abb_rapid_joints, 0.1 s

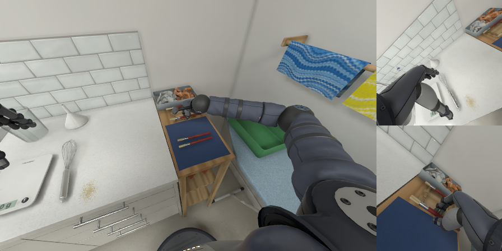R joints 71 47 -81 101 34 -62 65, 638 -203 961, 18 0 -98, 98 -1 18, 7, tips 15 35 124, 24 57 125, 6 57 126, -10 42 56, -22 42 51. L joints 92 70 -55 128 82 -98 54, 434 277 1201, 0 0 -100, -100 0 0, 96, tips 15 12 123, 21 -106 124, 4 -106 125, -13 -107 122, -28 -104 102. Torso joints 728. Base. Head -20 46. Camera 126 -28 1441, 66 -24 -72, -34 -94 0
T_ROB_R: MoveAbsJ [70.7,47.1,-80.6,100.8,34.3,-61.8,65.1], vmax, fine, tool0;
T_ROB_R: g_MoveTo 7.4;
T_ROB_R: Set_thumb [15.2,34.8,124.1];
T_ROB_R: Set_index [23.6,57.4,125.2];
T_ROB_R: Set_middle [6.1,57.1,125.5];
T_ROB_R: Set_ring [-10.3,42.2,56.1];
T_ROB_R: Set_little [-21.8,41.7,50.9];
T_ROB_L: MoveAbsJ [92.2,70.0,-55.2,128.2,82.2,-98.3,54.2], vmax, fine, tool0;
T_ROB_L: g_MoveTo 96.0;
T_ROB_L: Set_thumb [15.1,12.0,123.1];
T_ROB_L: Set_index [21.1,-105.7,124.2];
T_ROB_L: Set_middle [4.0,-106.2,125.3];
T_ROB_L: Set_ring [-12.5,-106.9,121.5];
T_ROB_L: Set_little [-28.1,-104.4,102.2];
Set_torso [727.6];
Set_base [0.0,0.0,0.0];
Set_head [-20.1,45.7];

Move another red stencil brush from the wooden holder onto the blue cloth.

T_ROB_R: MoveAbsJ [70.2,49.2,-80.3,105.5,35.7,-65.0,65.7], vmax, fine, tool0;
T_ROB_R: g_MoveTo 0.0;
T_ROB_R: Set_thumb [16.1,44.1,121.2];
T_ROB_R: Set_index [22.9,53.1,123.9];
T_ROB_R: Set_middle [5.6,52.7,123.8];
T_ROB_R: Set_ring [-10.3,42.9,55.3];
T_ROB_R: Set_little [-21.4,41.6,50.8];
